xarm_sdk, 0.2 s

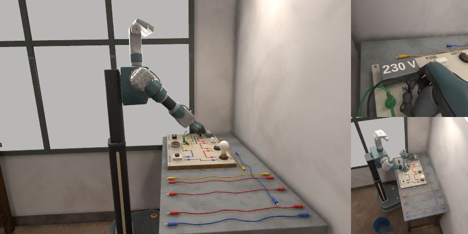R 530 152 845, 35 26 -90, 60 -80 1, 2, tips 21 34 106, 18 58 109, 7 45 63, -10 43 56, -22 42 51. Base. Camera -75 -1246 1323, 27 94 -22, 96 -28 -2
arm.set_servo_cartesian([529.5, 152.5, 844.7, 179.6, -25.6, 37.2])
arm.set_gripper_position(19)
arm.move_thumb(20.6, 34.0, 106.2)
arm.move_index(18.3, 57.5, 109.2)
arm.move_middle(6.7, 44.9, 62.8)
arm.move_ring(-9.9, 42.8, 55.6)
arm.move_little(-22.2, 42.1, 50.5)
base.move(0.0, 0.0, 0.0)

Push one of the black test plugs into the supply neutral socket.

arm.set_servo_cartesian([530.1, 153.0, 847.2, 179.6, -25.6, 36.7])
arm.set_gripper_position(49)
arm.move_thumb(20.5, 31.0, 106.2)
arm.move_index(18.4, 58.9, 108.1)
arm.move_middle(6.8, 44.9, 62.7)
arm.move_ring(-9.9, 43.0, 55.4)
arm.move_little(-21.9, 42.1, 50.5)
base.move(-0.1, 0.1, 0.0)
